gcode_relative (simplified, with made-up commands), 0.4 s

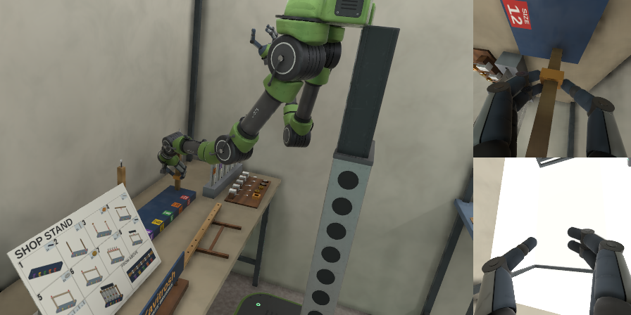R 372 -364 763, 22 60 77, -97 6 23, 48, tips 0 -33 145, 12 32 146, -12 32 146. L 612 -117 112, -11 -53 -84, 99 0 -13, 26, tips 0 22 145, 12 -24 146, -12 -20 146. Base. Camera -117 1211 794, 30 -88 -36, -93 -36 10

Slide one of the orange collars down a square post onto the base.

T2 G91 G1 X0.3 Y0.4 Z-36.6 A0.2 B-0.1 C0.3 S11.8
T2 M100 (index) 0.0 -0.9 0.9
